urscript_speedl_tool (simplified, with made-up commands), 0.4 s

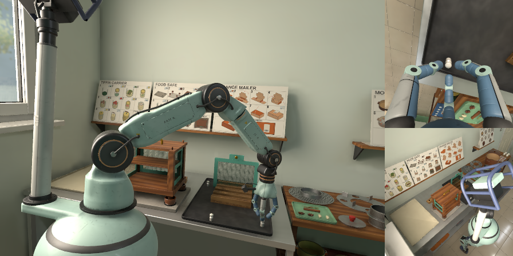R 321 480 910, 0 100 0, 43 1 90, 28, tips 0 -22 147, 19 11 147, -19 11 147. Base. Camera 533, 1 14 99, 100 -5 0

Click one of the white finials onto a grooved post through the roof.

speedl(in_tool([0.000, -0.001, 0.059, 0.00, 0.00, 0.00]), a=5)
rq_move(223)
set_thumb([0.000, 0.013, 0.000])
set_index([-0.010, -0.008, 0.000])
set_middle([0.012, -0.009, 0.000])
set_base([0.000, 0.000, 0.000])
